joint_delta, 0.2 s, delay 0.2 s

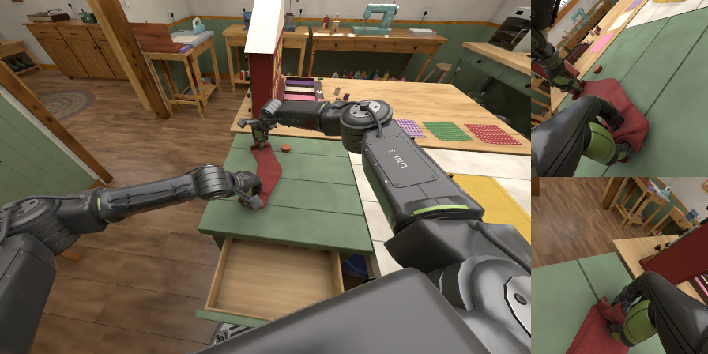R joints 91 22 -113 52 -94 41 -147, 696 -183 816, -3 0 -100, 99 9 -3, 20, tips 14 20 124, 21 54 126, 4 56 125, -12 50 121, -28 57 109. L joints 76 19 -92 107 47 -58 49, 429 -82 816, 3 -4 -100, -66 75 -5, 29, tips 15 -25 125, 21 -73 125, 4 -67 125, -13 -54 122, -28 -55 109. Torso joints 340. Base. Head -18 49. Camera 95 -24 1306, 63 -20 -75, -30 -95 0

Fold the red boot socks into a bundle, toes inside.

R500508493517488492517492t500500500i500492499m500492500r500497500l500492500 L497494497489501502497491t500490499i500499500m500500500r500508500l501505500 B500500500
